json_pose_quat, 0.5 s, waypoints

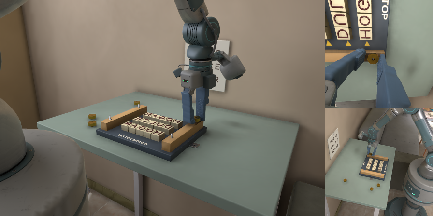R 278 -484 57, 4 -6 -100, 47 -88 7, 35. Base. Camera -348 -220 311, 92 -22 -32, -22 -97 2
{"arm": {"position": [0.278, -0.484, 0.057], "rotation": [0.036, 0.969, 0.243, 0.010], "gripper": 0.035}, "base": [0.000, 0.000, 0.000]}

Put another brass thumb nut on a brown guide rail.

{"arm": {"position": [0.278, -0.483, 0.072], "rotation": [0.037, 0.970, 0.241, 0.010]}}
